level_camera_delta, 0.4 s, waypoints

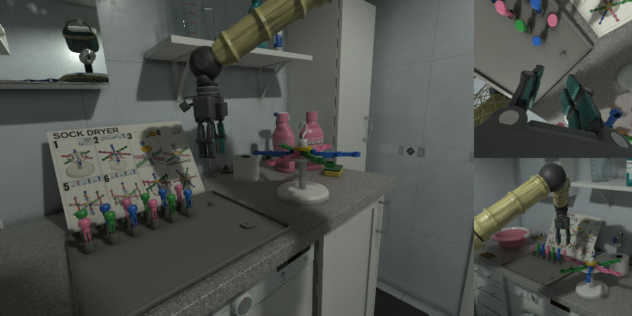R -75 117 652, 0 100 1, 44 -1 90, 44. Base. Camera 307, -1 22 98, 100 5 0

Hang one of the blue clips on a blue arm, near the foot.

R423566474500528501501 B500500500
